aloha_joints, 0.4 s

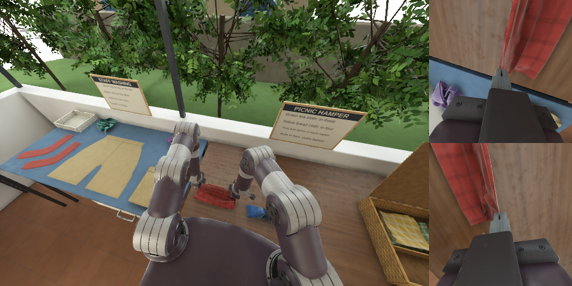R joints -29 54 34 92 1 -17 -60, 408 3 89, 27 14 -95, 96 -5 27, 2. L joints 6 70 4 118 -3 -30 -96, 415 223 87, 30 1 -95, -95 4 -30, 2. Torso joints 883. Base. Head 15 48. Camera 19 21 957, 64 17 -74, 26 -97 0
[0.110, 1.213, 0.076, 2.062, -0.048, -0.515, -1.670, 0.02, -0.508, 0.941, 0.585, 1.600, 0.024, -0.298, -1.055, 0.02, 0.883, 0.000, 0.000, 0.000, 0.262, 0.839]

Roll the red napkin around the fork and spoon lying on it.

[0.127, 1.136, 0.138, 2.200, -0.037, -0.649, -1.700, 0.00, -0.561, 0.834, 0.645, 1.729, 0.041, -0.384, -1.018, 0.00, 0.883, 0.000, 0.000, 0.000, 0.261, 0.839]
